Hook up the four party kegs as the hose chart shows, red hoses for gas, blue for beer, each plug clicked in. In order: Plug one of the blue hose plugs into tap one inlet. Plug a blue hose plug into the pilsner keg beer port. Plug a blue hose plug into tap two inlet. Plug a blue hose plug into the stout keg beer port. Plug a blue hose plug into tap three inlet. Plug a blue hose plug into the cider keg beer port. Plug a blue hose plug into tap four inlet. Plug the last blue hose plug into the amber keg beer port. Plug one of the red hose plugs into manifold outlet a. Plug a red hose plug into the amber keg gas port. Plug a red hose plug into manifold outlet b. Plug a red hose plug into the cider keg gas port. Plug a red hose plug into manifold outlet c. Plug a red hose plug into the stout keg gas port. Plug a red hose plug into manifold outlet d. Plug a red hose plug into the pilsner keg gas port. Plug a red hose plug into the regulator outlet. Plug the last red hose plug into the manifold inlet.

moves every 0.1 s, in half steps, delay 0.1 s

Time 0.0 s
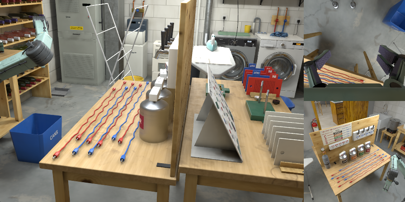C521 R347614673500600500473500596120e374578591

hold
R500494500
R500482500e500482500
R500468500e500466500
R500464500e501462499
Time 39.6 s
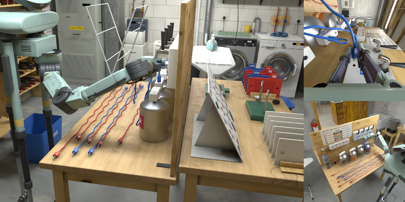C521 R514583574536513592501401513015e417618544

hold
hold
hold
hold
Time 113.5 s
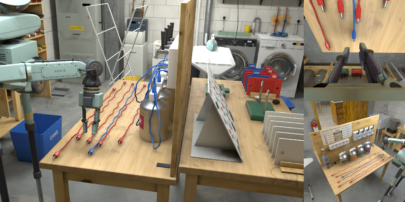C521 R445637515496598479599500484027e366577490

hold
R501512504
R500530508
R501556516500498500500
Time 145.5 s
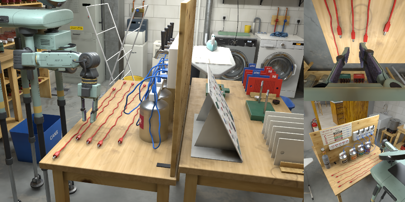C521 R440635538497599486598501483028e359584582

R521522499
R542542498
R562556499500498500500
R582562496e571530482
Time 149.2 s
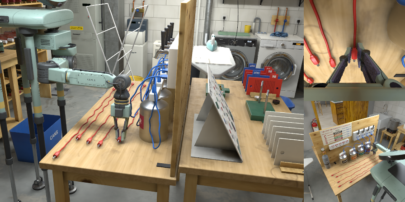C521 R472659545498599485599500483015e387597577

R432462510e435474504
R423468512e426480507
R435480510e436484508
R455486507
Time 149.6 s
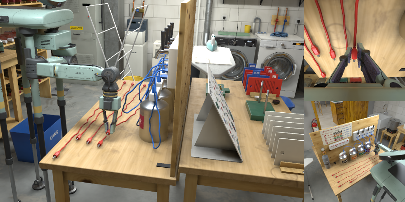C521 R458652548498599485599499483015e374593578

R479494504
hold
hold
R501500501
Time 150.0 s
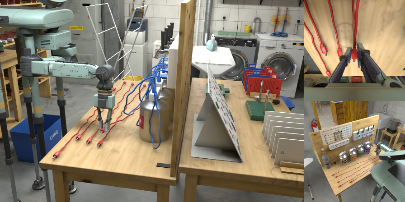C521 R454650548498599485599500483015e368591579

hold
hold
hold
R500490500
R501476501
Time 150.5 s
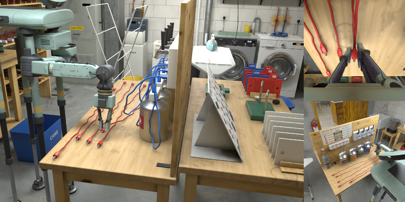C521 R454650548498599485599500483015e368591579

R503452506503496500500
R505430511506492500500
R510404516507488499500e511458509
R511390520510486499500e517450512
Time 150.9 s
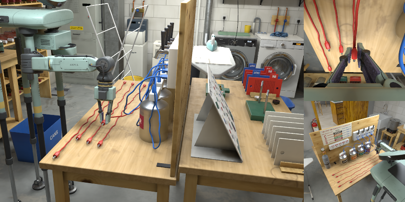C521 R455639550499599487599500486015e369588579

R512382527510484499500e522450512
R515386536511482497500e522458512
R517402550513480496500e521464510
R520418567516480496500e520472509
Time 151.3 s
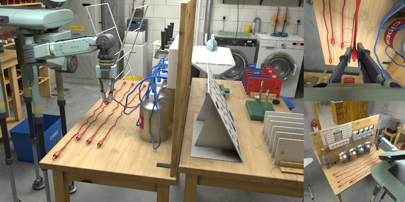C521 R458618555501600493600499497015e372578582

R522434587516478496500e514480506
R524446604517476495500e513488505
R524456615517476492500e513494502
R524460618519476491500e514498500
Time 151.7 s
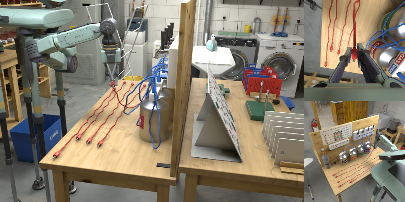C521 R462602575505600506599494514015e375573583

R524460618519476491500e518498499
R525460619519476491500e524498499
R524460618520476489500e527498499
R525460619519476488500e530500499
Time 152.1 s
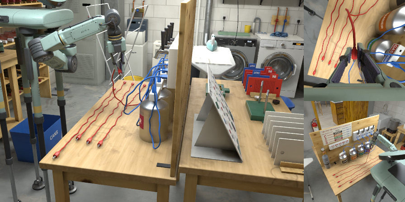C521 R467594599510598518594485529015e379572584

R527460618517478486500e534500501
R527460618517478486500e538500502
R525460619517478486500e542498504
R525460619517476483500e545498504
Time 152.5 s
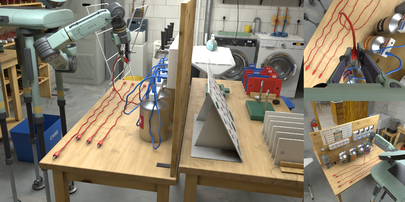C521 R472585623515594532587472542015e385572584

R528462620517476483500
R532466618516476482500e576524502
R543478611515474481500
R552488610512472478500
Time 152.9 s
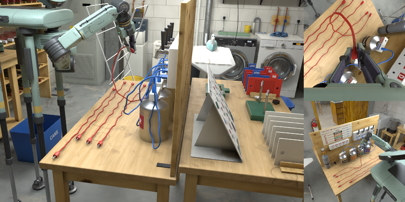C521 R477579644518589542576460551015e397572585

R562496609510468476500
R568502606508468473500e586516526
R572508605508468473500e586516532
R574508604506468472500e581516536
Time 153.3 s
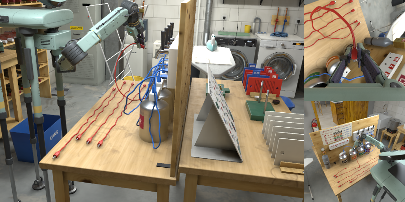C521 R491577669521582554553444564015e415576589

R574508601506468469500e582522540
R577508592506472469500e578522544
R587510574506476472500e574524546
R596510552506480478500e568522548
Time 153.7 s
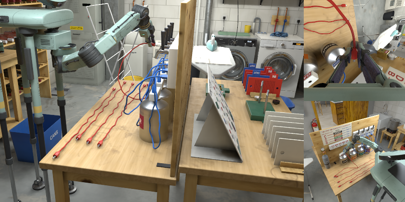C521 R506579690524575562526433570015e433580598

R603510524505486482500e561524547
R605512503503492486500e551516545
R595510490502496490500
R575506486
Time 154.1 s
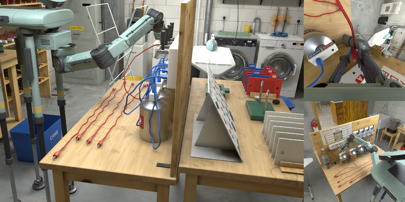C521 R526581694525570567511429570015e446584608

R553504489500500497500
R531504492
R513502496
R504500496
